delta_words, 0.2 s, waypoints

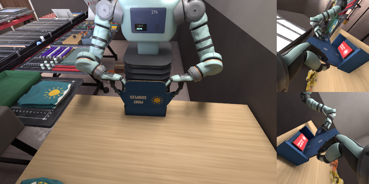R -86 428 507, 31 91 -27, 91 -37 -18, 9, tips 11 25 103, 17 38 102, 4 56 104. L 127 427 489, -35 91 -22, 93 37 2, 15, tips 11 -21 104, 17 -40 103, 4 -57 105. Base. Camera 562, -2 64 76, 100 3 0

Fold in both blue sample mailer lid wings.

R right 7 away 3 tipnear 1 cw 9 tipright 2 close 9t503516495i499494497m500492498 L left 7 away 5 ccw 9 tipleft 2 close 15t503482495i499508497m500508498 B500500500
